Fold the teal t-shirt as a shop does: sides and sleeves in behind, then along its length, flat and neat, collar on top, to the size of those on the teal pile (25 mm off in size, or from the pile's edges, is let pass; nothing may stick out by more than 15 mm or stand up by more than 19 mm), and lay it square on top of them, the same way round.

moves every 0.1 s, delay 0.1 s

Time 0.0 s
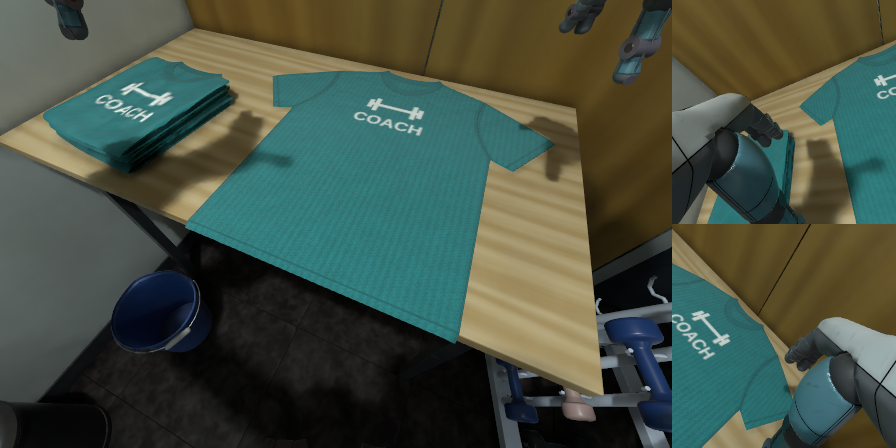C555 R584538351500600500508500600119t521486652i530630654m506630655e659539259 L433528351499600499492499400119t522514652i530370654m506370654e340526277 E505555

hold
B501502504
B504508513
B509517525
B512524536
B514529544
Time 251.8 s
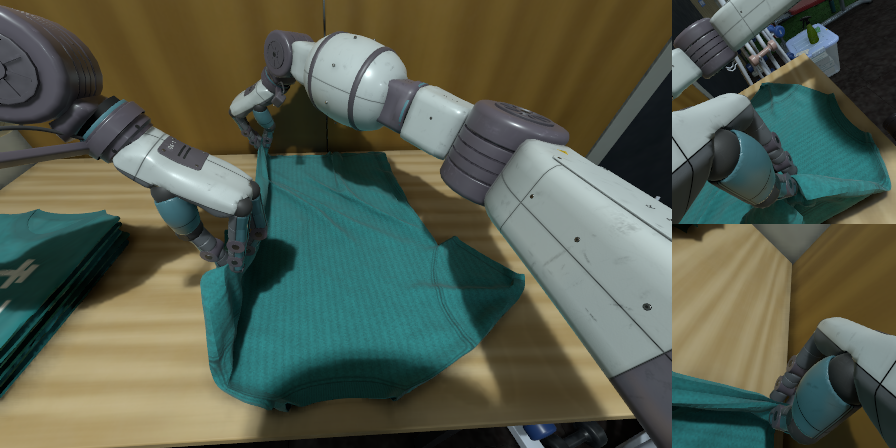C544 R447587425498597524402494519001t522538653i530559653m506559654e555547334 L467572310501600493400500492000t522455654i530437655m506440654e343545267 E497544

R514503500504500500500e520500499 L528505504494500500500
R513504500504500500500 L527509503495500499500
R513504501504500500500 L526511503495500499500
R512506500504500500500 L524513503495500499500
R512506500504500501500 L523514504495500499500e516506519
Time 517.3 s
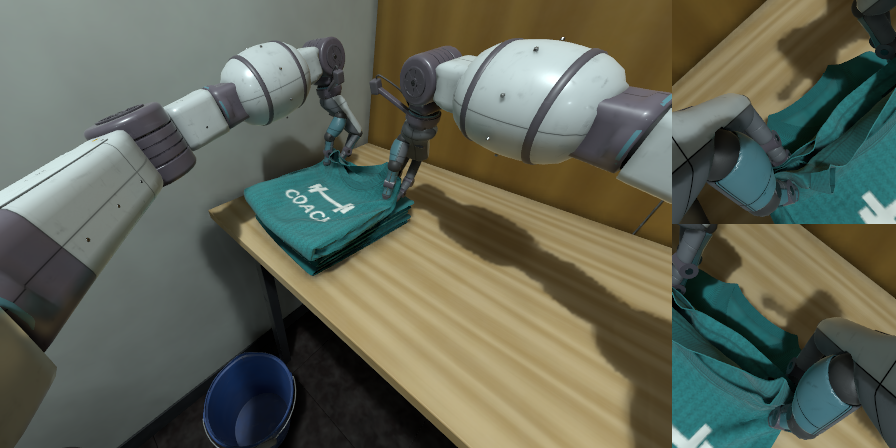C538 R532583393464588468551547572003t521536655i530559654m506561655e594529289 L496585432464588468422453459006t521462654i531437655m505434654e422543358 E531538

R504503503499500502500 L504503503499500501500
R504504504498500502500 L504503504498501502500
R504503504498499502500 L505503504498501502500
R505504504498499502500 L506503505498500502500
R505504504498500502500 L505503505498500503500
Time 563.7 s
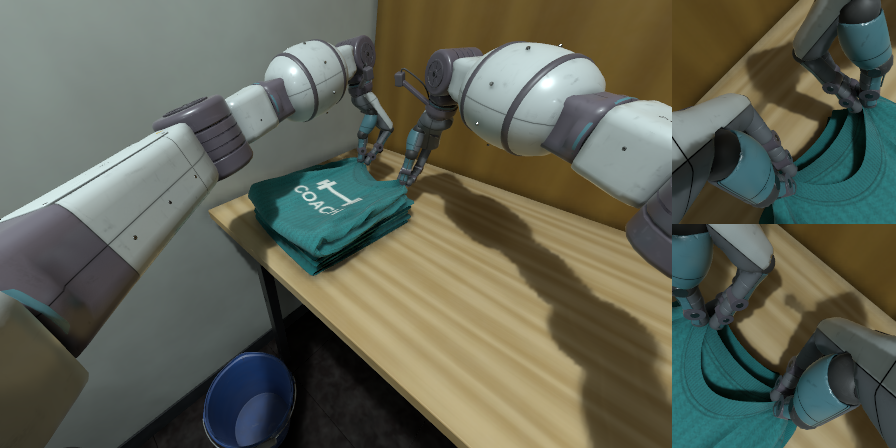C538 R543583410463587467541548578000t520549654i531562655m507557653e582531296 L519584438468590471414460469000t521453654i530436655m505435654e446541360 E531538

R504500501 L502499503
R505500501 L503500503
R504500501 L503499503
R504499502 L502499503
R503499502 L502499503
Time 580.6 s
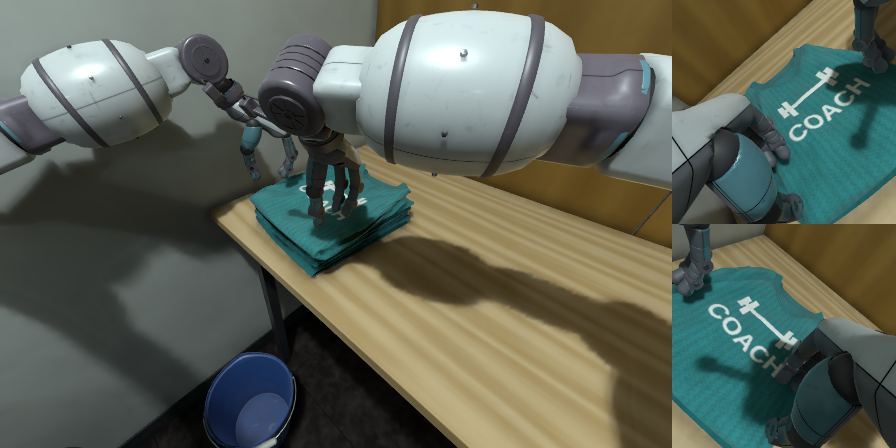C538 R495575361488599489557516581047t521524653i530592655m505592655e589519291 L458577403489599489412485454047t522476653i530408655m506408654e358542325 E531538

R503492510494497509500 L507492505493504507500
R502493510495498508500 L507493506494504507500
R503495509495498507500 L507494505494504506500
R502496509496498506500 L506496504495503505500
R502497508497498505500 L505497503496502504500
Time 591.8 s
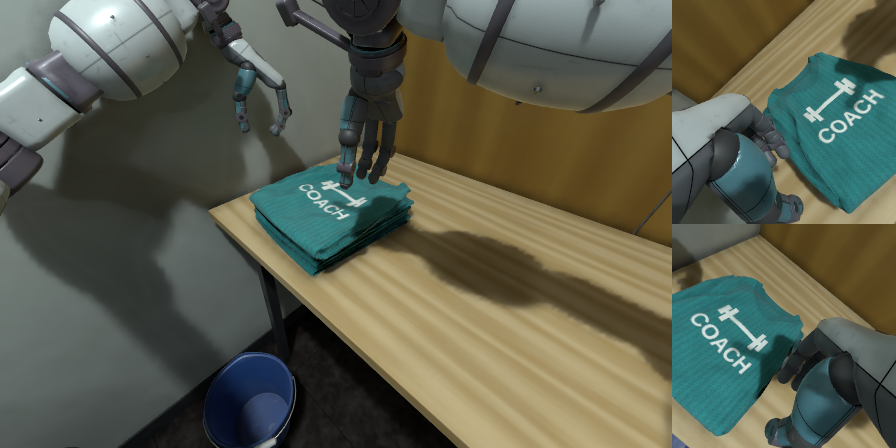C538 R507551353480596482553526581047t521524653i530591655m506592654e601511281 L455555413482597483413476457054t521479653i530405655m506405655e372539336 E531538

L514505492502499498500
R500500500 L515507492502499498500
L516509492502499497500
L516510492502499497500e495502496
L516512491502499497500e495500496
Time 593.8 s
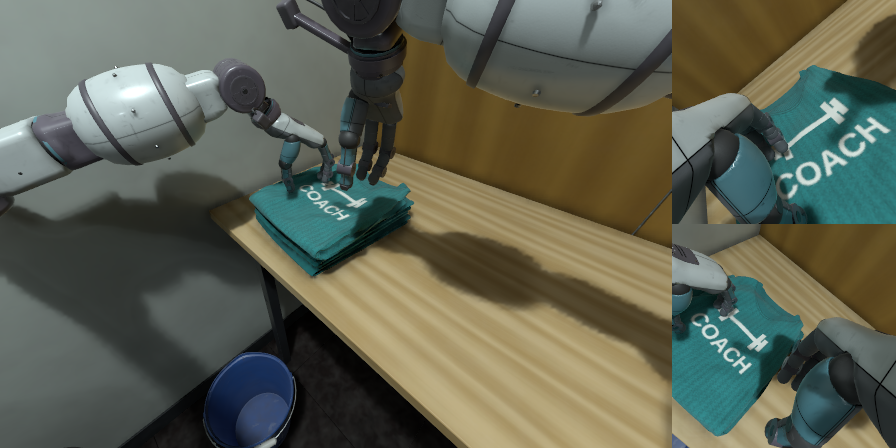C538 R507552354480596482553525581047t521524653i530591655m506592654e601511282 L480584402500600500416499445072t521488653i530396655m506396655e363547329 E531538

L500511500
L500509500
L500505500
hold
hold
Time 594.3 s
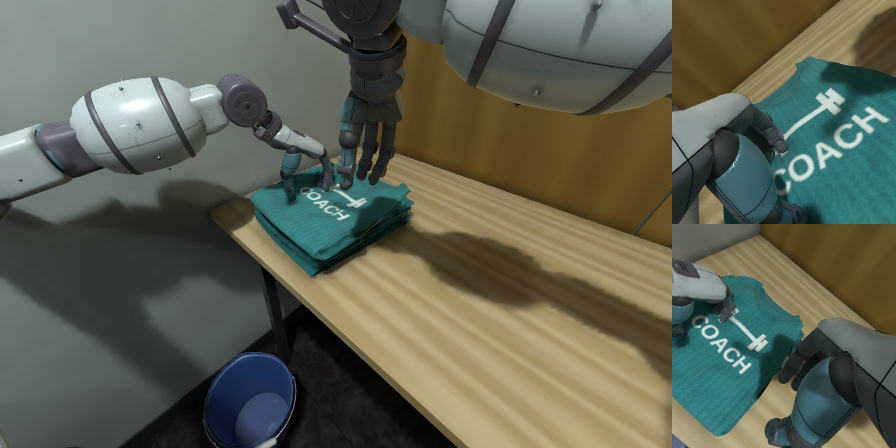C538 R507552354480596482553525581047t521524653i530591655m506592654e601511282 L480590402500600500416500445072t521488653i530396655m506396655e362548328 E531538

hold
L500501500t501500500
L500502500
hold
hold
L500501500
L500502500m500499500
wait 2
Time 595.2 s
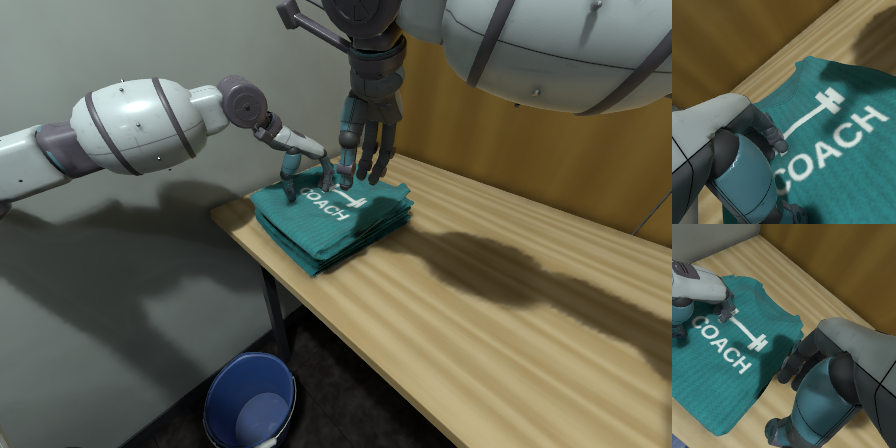C538 R507552354480596482553525581047t521524653i530591655m506592654e601511282 L480590402500600500416500445072t521488653i530396655m506396655e362548328 E531538

hold
Li500499500
hold
L500502500
Lt500499500
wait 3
Lm501499499
L501501500
L502502499
L502502498
L502501497t501500500
L503501497m499500501
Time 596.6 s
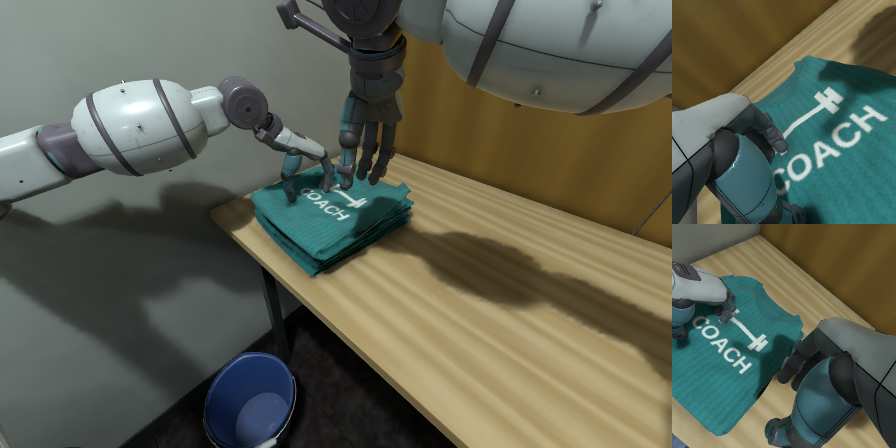C538 R507552354480596482553525581047t521524653i530591655m506592654e601511282 L480590401500600500416500445072t520488653i530396655m507395654e362548328 E531538

L503502497
L503502497
L503502497
L503502497t502500500
L503502497
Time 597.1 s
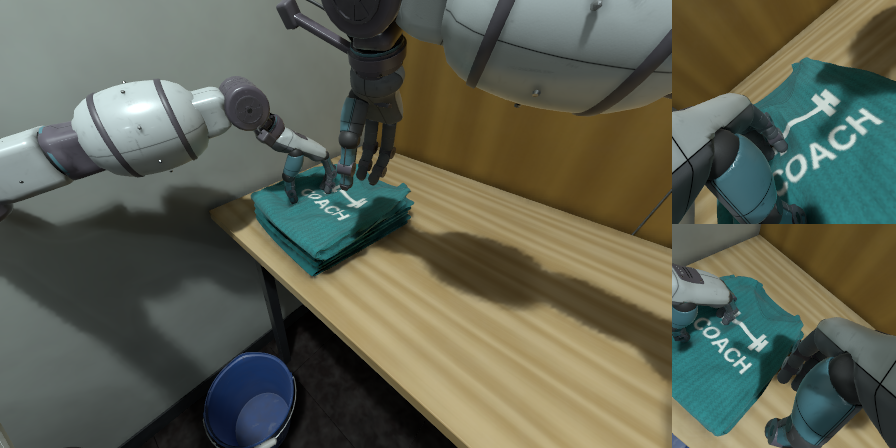C538 R507552354480596482553525581047t521524653i530591655m506592654e601511282 L482591400500600500417500445072t520488653i530396655m505395654e362548328 E531538

L503502497t503500500
L503502497t503500501
hold
Lt503500501m501500501
hold
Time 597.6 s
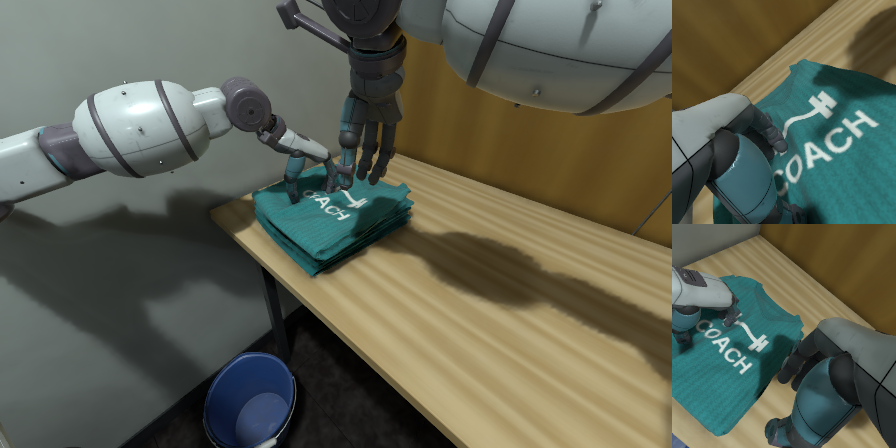C538 R507552354480596482553525581047t521524653i530591655m506592654e601511282 L483590399500600500416500445072t521488654i530396655m506396655e362548329 E531538

L501502499
Lt504500500
Lt502499500i500502500m500502499
Lt501495500i500505500m500503499
L501502499t501492499i500506500m500504499
Lt501494500
Lt501495500i500504500m500503500
Lm500503500
Lt501497500
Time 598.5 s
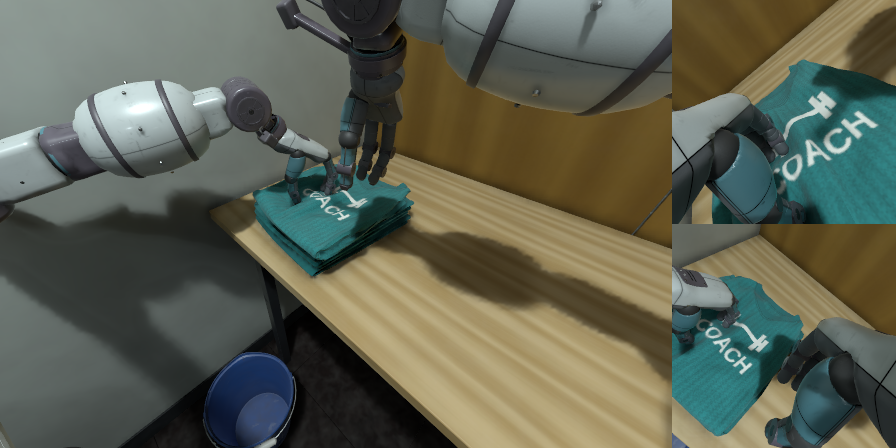C538 R507552354480596483553525581047t521524653i530591655m506592654e601511282 L483590399500600500416500445062t521484653i529402655m506401654e362548329 E531538

Lt501498500
hold
hold
Li500501500
Lt501499500
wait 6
Lt501499500
hold
L500498500
L500495500
L500492500
L500489500
L500488500
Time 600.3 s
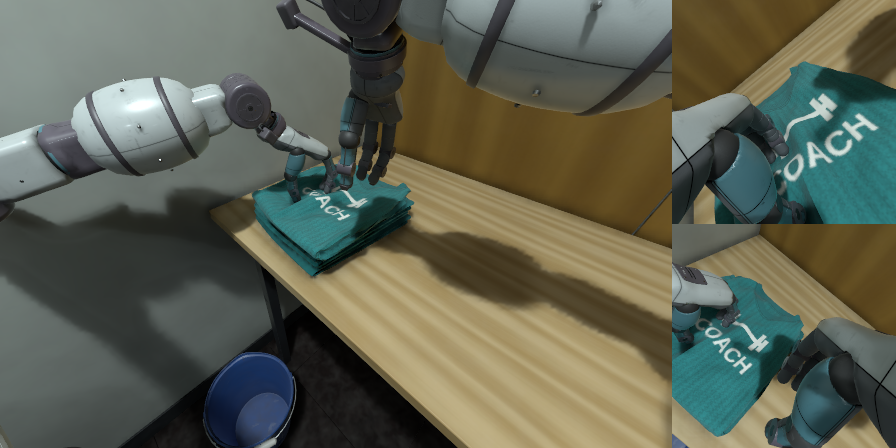C538 R507552354480596482553525581047t521524653i530591655m506592654e601511282 L483588399500600500416500445062t521485653i529402655m506402654e363548329 E531538

L499488501500499500500m500501500
L497488504500498500500t500502500i500495500m500496500
L495487507t500504500i500494500m500494500
L492488509500498500500
L489490511500498500500
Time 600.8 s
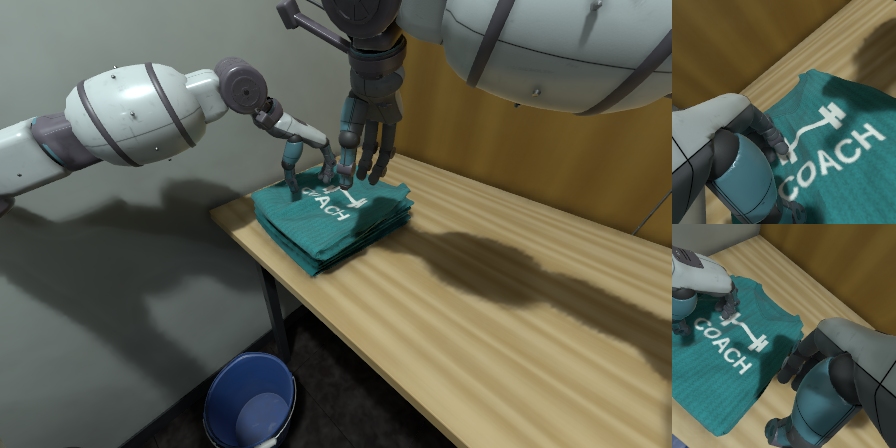C538 R507552354480596482553525581047t521524653i530591655m506592654e601511282 L481581401500600500418500443069t521487653i529397655m506398654e363547329 E531538

L489494512500497500500
L489498513500497500500
L488501514500497500500
L486501515500496500500
L485500516500496500500
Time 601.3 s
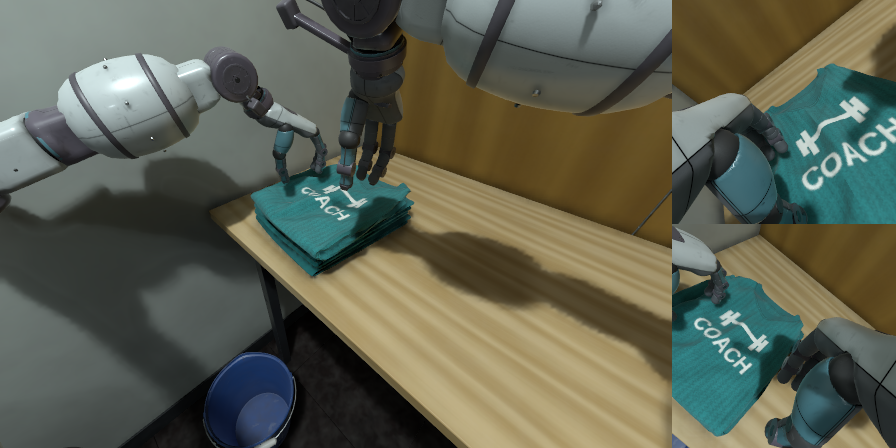C538 R507552354480596482553525581047t521524653i530591655m506592654e601511282 L475579408500600500421500439071t521488653i529397655m506396654e362546328 E531538

L486500515500497500500
L486500516500497500500
L486500516501496500500
L486500516501496500500
L487500514500496500500
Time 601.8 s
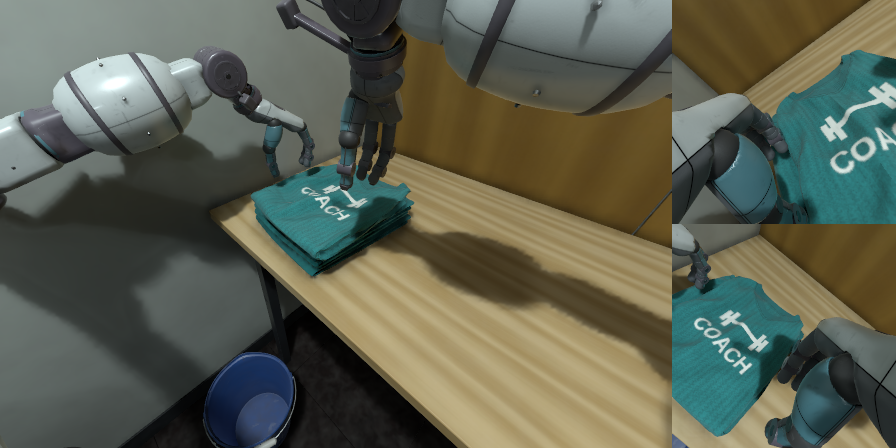C538 R507552354480596482553525581047t521524653i530591655m506592654e601511282 L467579416500600500425500433071t521488653i529397655m506396654e361546327 E531538

L488501514500496500500
L489504514500497500500
L489508513500497500500
L490511511501497500500
L493513508501498501500
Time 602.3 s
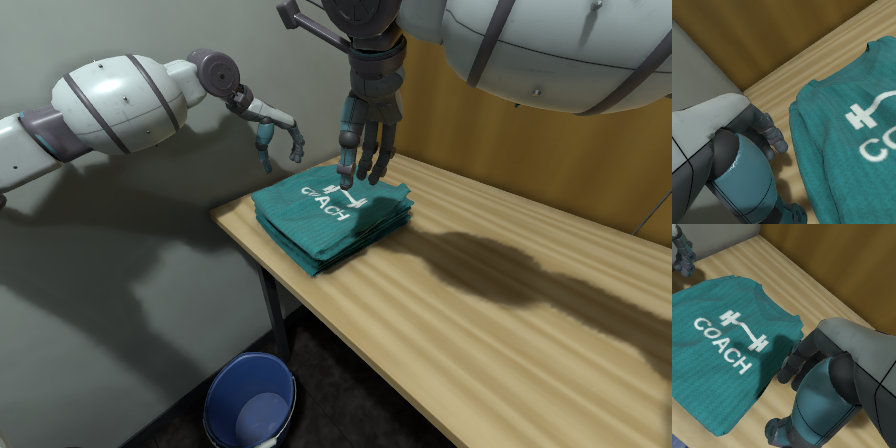C538 R507552354480596482553525581047t521524653i530591655m506592654e601511282 L460582424501600499430500429071t521488653i529397655m506396654e361547327 E531538

L497513504500498501500
L499513502500499500500e498498499
L500512500
L500511500
L500511500
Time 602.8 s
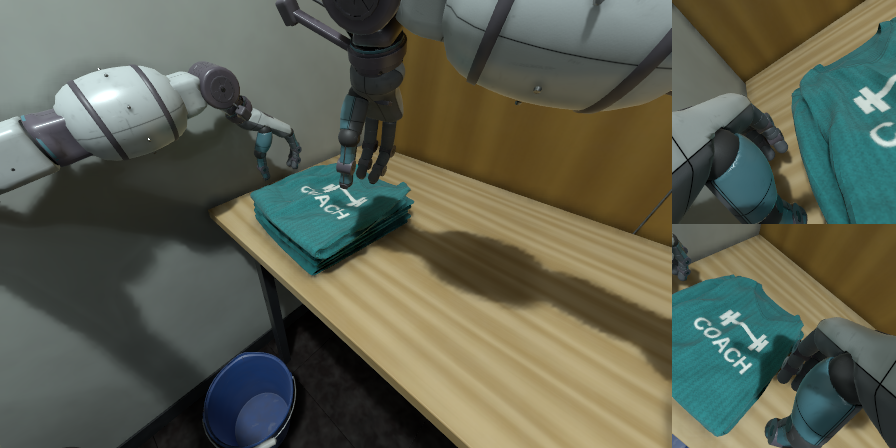C538 R507551353480596482553525581047t521524653i530591655m506592654e601511282 L459587425500600500431500427071t521488653i529397655m506396654e360546327 E531538

L500511500
L500509500
hold
hold
hold
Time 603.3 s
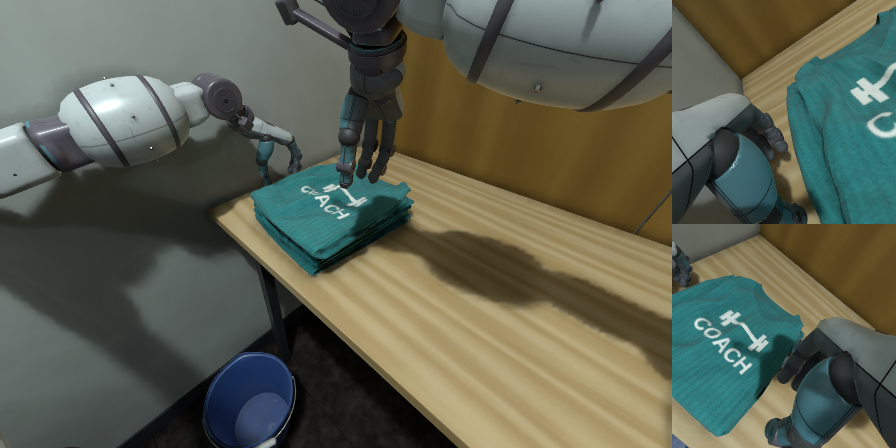C538 R507551353480596482553525581047t521524653i530591655m506592654e601511282 L459592425500600500431500427071t521488653i529397655m506396654e360547326 E531538

L501500499
L502500498
L502500497
L502499497
L503499497
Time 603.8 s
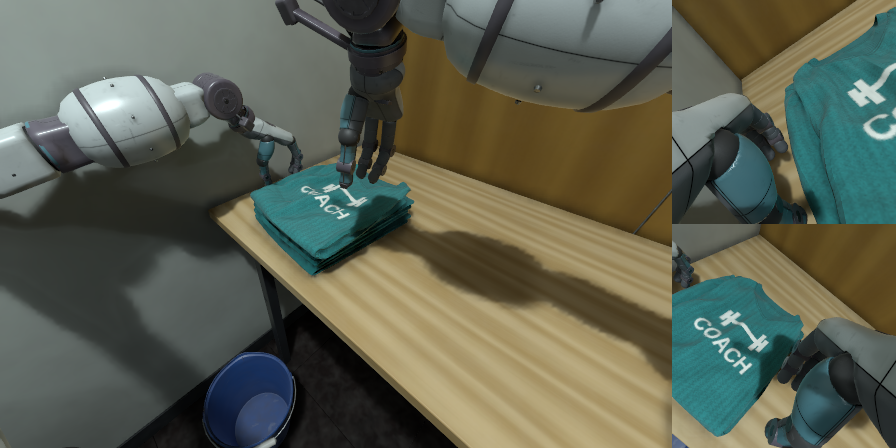C538 R507551353480596482553525581047t521524653i530591655m506592654e601511282 L459591424500600500431500427071t521488653i529397655m506396654e360547326 E531538

L503499496
L504500496
L504500496
L504500495
L504500495
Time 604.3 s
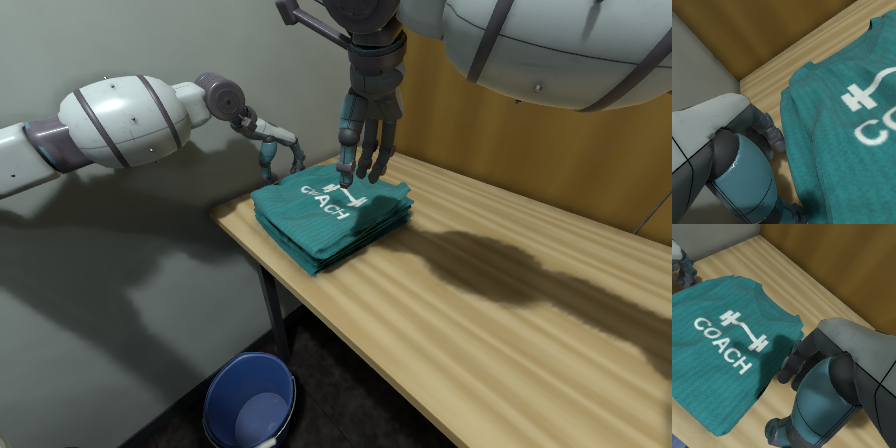C538 R507551353480596482553525581047t521524653i530591655m506592654e601511282 L461591422500600500431500427071t521488653i529397655m506396654e360547326 E531538

L504500495
L504500496
L504500496
L504500496
L503500496
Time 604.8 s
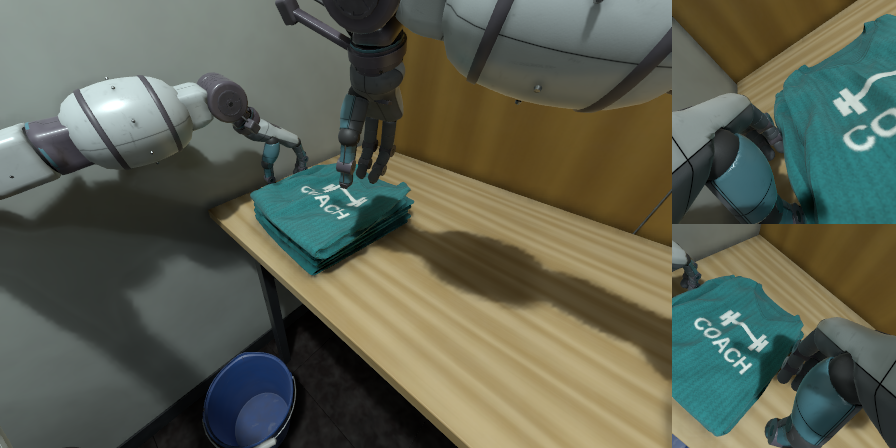C538 R507551353480596482553525581047t521524653i530591655m506592654e601511282 L464591419500600500431500427071t521488653i529397655m506396654e360547326 E531538

L503500496
L502500497
L502500498
Li501499500
hold
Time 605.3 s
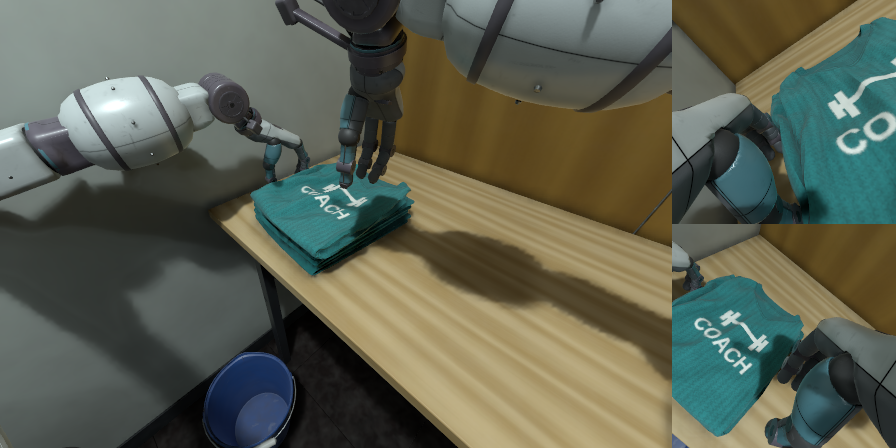C538 R507551353480596482553525581047t521524653i530591655m506592654e601511282 L465591418500600500431500427072t521488653i530396655m506396654e360547326 E531538

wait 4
L501500499500500501500
L502500497
L503500497
L503499497
hold
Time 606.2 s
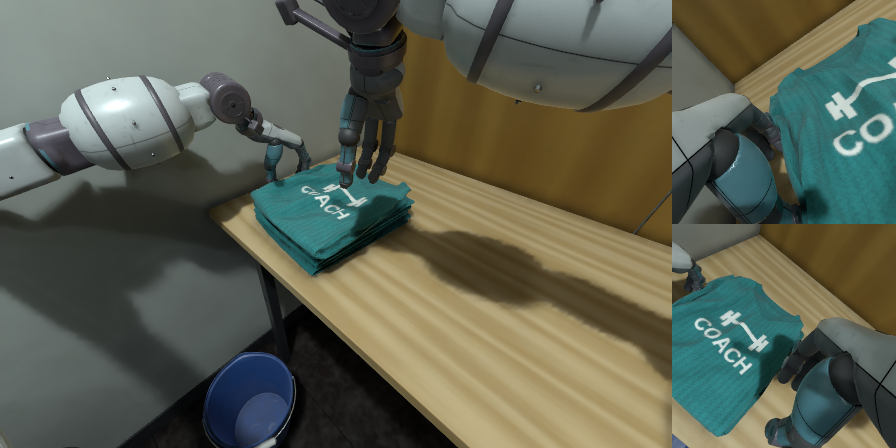C538 R507551353480596482553525581047t521524653i530591655m506592654e601511282 L465591417500600500431500427072t521488653i530396655m506396654e360547326 E531538

Li499500500
hold
hold
L499500501
L497500503
L496500505i501500500
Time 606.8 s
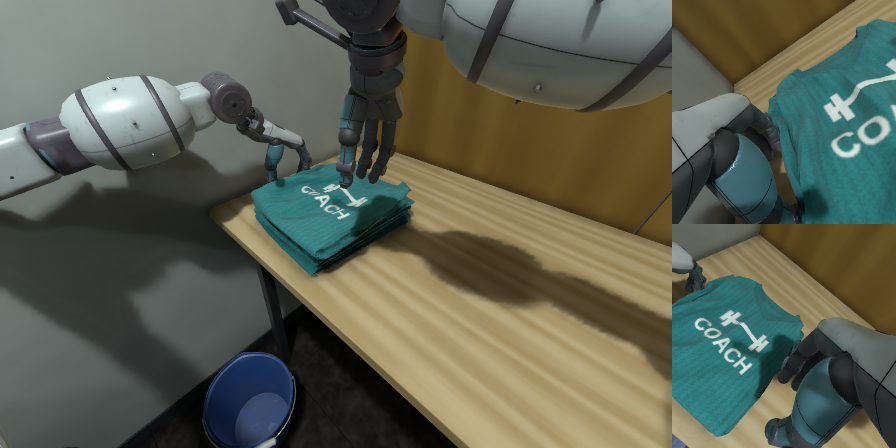C538 R507551353480596482553525581047t521524653i530591655m506592654e601511282 L466591417500600500431500427072t521488653i529396655m506396654e360547326 E531538

L494500506
L493499507
L493497508
L493493509
L494490508
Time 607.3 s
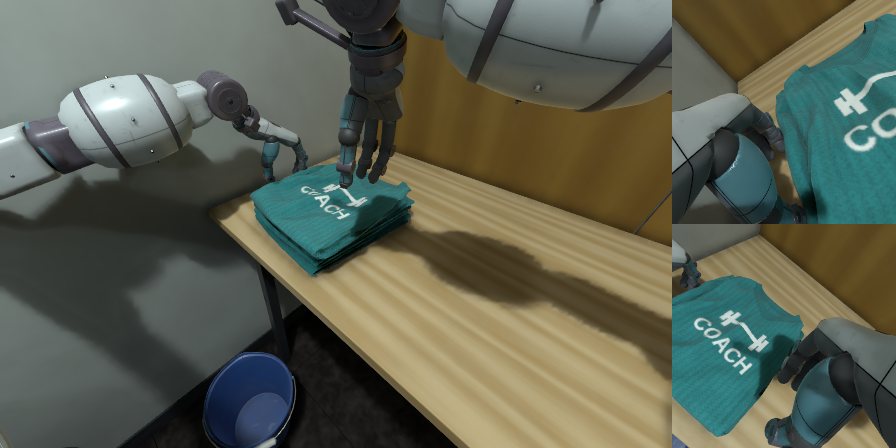C538 R507551353480596482553525581047t521524653i530591655m506592654e601511282 L462590421500600500431500427072t521488653i530396655m506396654e360547326 E531538

L495487506
L496485504
L498485501
L500486500
L501489499
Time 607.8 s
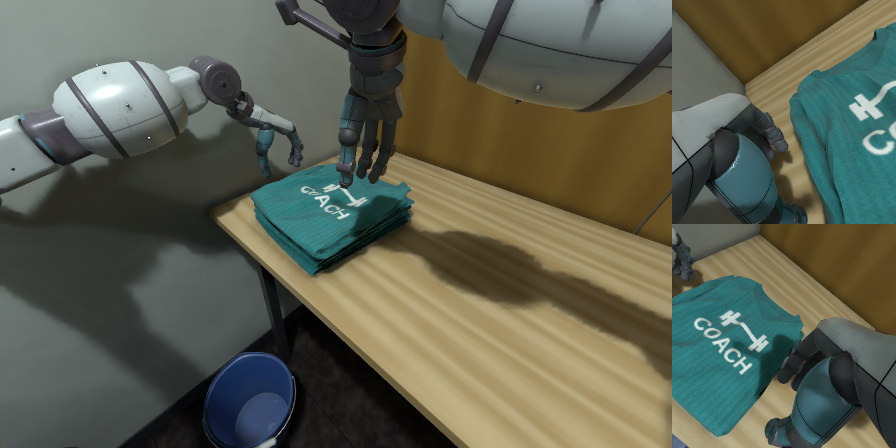C538 R507551353480596482553525581047t521524653i530591655m506592654e601511282 L460583423500600500431500427072t521488653i530396655m506396654e361546327 E531538

L501493499
L501497499
hold
hold
R501503500500501499500t500498500i500502500m500502500 L502498499500501500500
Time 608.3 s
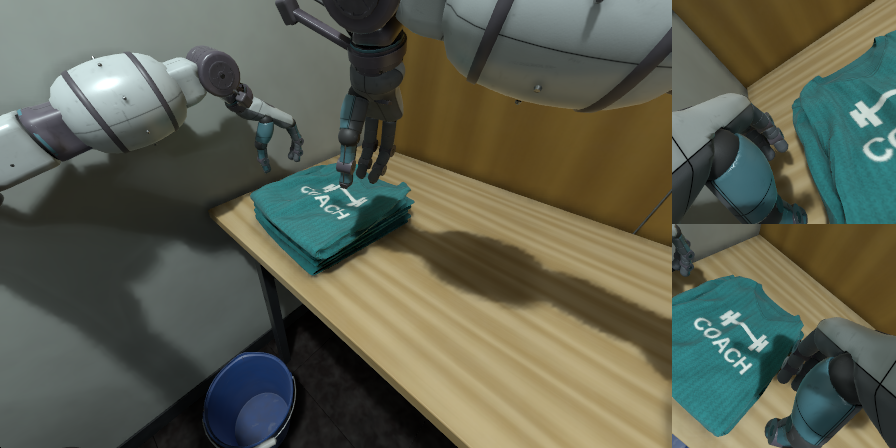C538 R507551353480596482553525581047t521524653i530591655m506592654e601511282 L460580423500600500431500427072t521488653i530396655m506396654e361546327 E531538

R501506499501502499500t500495500i500506500m500505500 L503497497500502500500
R501508499501502498500t500492500i500509500m500508500e501498499 L503497496500502500500
R502509499501503498500t500490500i500510500m500510500e499498500 L504497495500502500500
R501510499502504497500e499499500 L505497493500503500500e500499500
R502513499502504497500e499501501 L506499492500503500500
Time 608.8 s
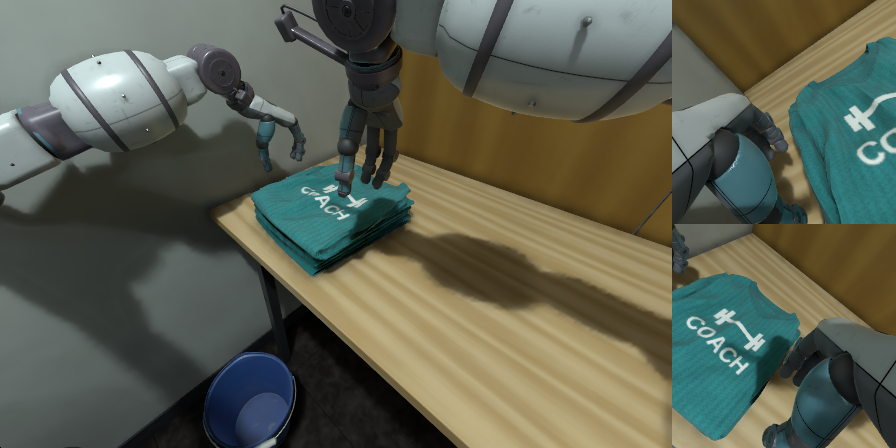C538 R508556353483597485558522578069t521513653i530603655m506603654e601511282 L463579420499600500428499430072t521488653i530396655m506396654e361546328 E531538

R502511499502504497500 L506495493500503499500
R502515498502505496500 L506498491500503500500
R501515499503505496500e494490501 L507498491500503500500
R501516499502505496500e493481499 L508499491500504500500
R501516499502505496500e493488501 L508499490500504500500
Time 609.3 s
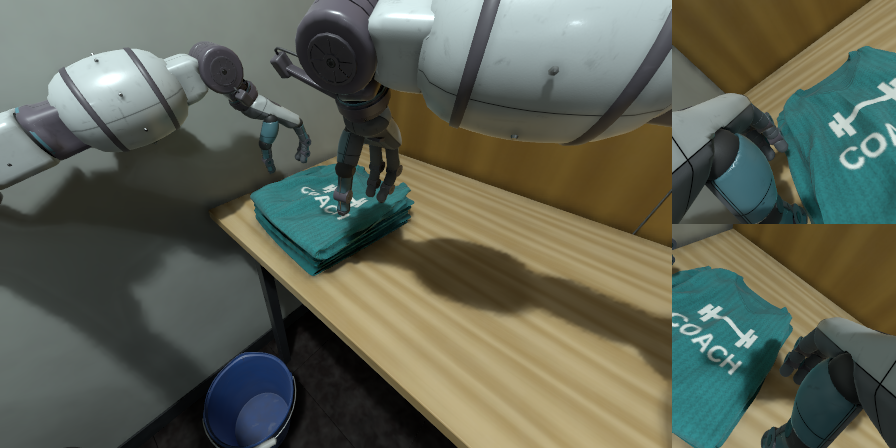C538 R509564353489599491566514574071t521512653i530604655m506604654e599507282 L466578416500600500424500435072t521488653i530396655m506396654e361545328 E531538

R501516499503505496500e493498504 L507499489500504500500
R501517499503505496500e492500505 L508501489499504500500
R502517499502506496500e492500505 L509501489499504500500
R501517499502506496500e493505506 L510502487500505500500
R501516500502506497500e493505506 L510503486500505500500
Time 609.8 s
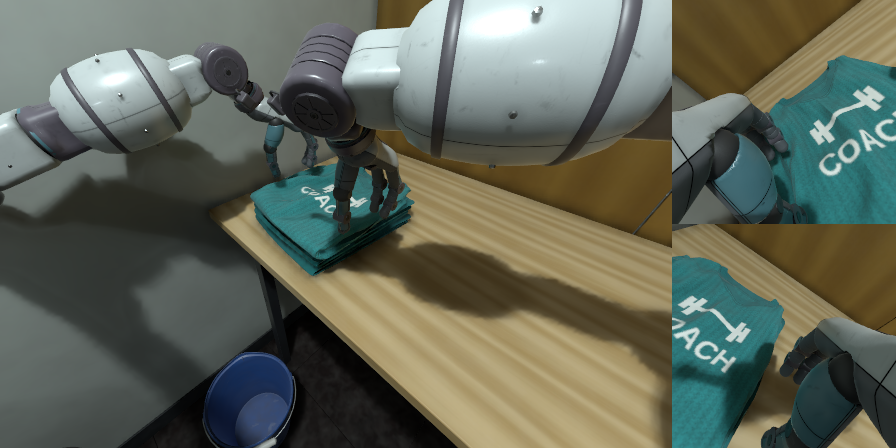C538 R510573352495600496574506567071t521512653i530604655m506604654e595507285 L471577409500600500419500441072t521488653i530396655m506396654e361545328 E531538

R500516499502505497500 L510506487500505500500
R500516499502505497500 L509508489500505499500
R500517500502505498500 L506510492500504499500
R500516500501504499500 L503510496500503500500
R500514500 L501510499
